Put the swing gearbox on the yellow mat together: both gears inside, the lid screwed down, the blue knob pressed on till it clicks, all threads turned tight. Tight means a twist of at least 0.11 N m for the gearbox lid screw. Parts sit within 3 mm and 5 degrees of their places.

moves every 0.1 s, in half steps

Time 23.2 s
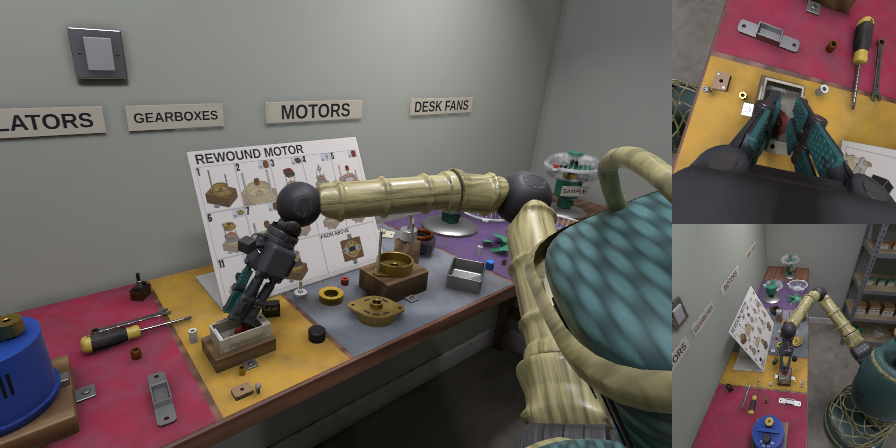C521 R459608418453583472449500586020e604563457

R527470552500540500500e546532507
R534480566500552500500e547554517
R536490574500562500500e543564522
R535496572502566501500e533560519
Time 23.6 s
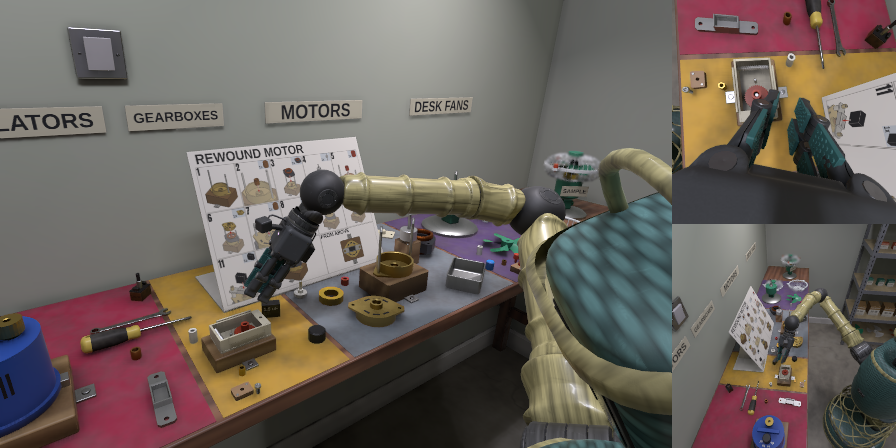C521 R466604432445583491485501599023e614573460

R534498569503568499500e522546514
R534500569501570498500e513532509
R535502572501570498500e512518504
R537506573501566498500e506520505
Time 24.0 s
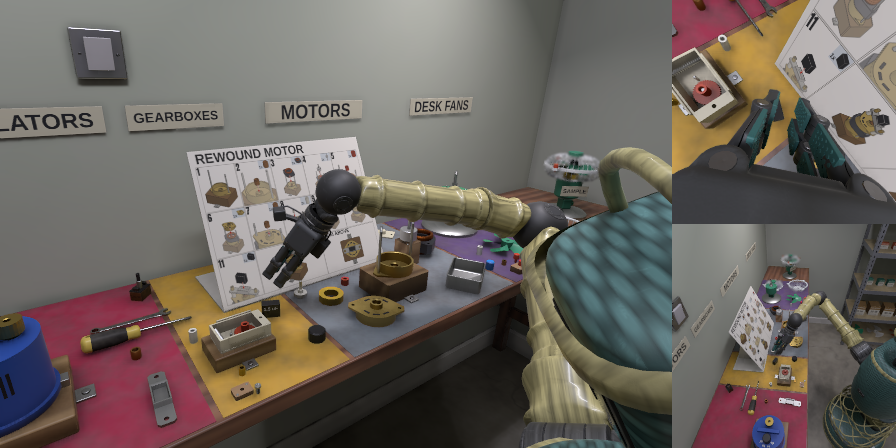C521 R474604448449584519536501593024e618581462

R538508571501564498500e502516505
R534512566501556498500
R529512557503546499500
R522510540503532499500
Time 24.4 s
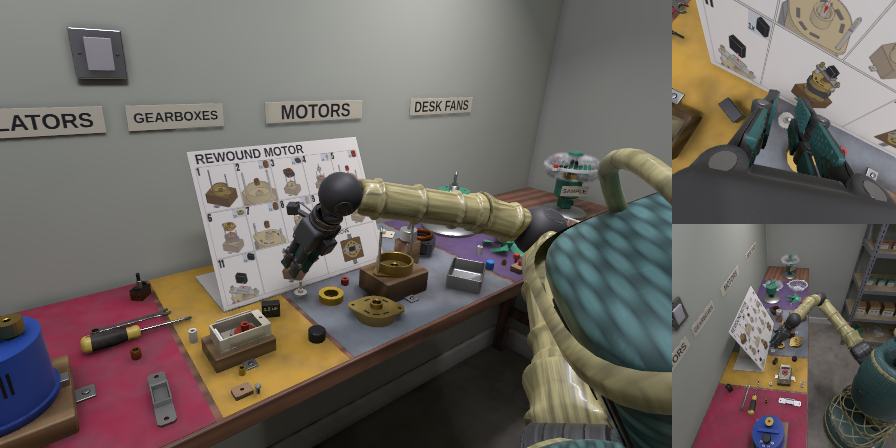C521 R482606462461584539571501570023e620584463

R513510522501518498500
R506506510501510498500
R501502503
R499500497500500500500
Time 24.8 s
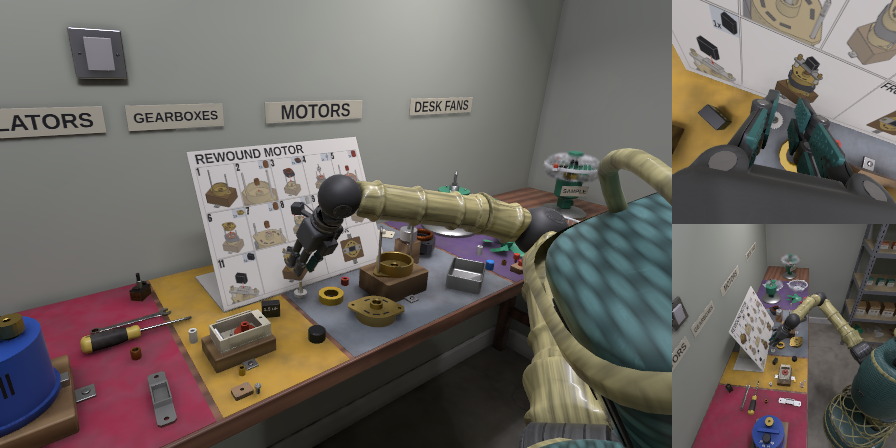C521 R484608466465584542577500564024e620584463

hold
hold
R498506499
R496514500
R492526503
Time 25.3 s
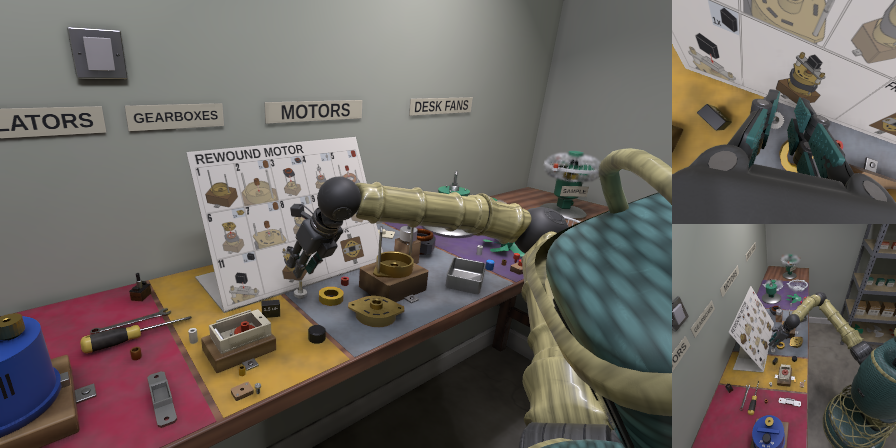C521 R484609466465584542577500564024e620585463

R489534504
R490532502
R493526501
R496516500
